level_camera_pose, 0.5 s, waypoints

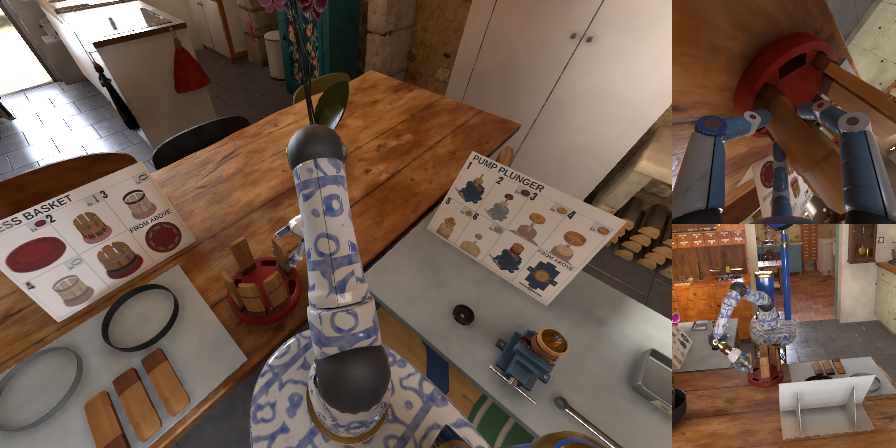R -149 717 482, -52 71 -48, -51 -71 -50, 42, tips 0 -25 143, 29 9 145, -30 11 145. Base. Camera 1587, 0 76 65, 100 0 0
R463679371448571452449429450042t500500500i500500500m500500500 B500500500

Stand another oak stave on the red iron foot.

R464681372448571452449430450064t500485503i506511502m496510502
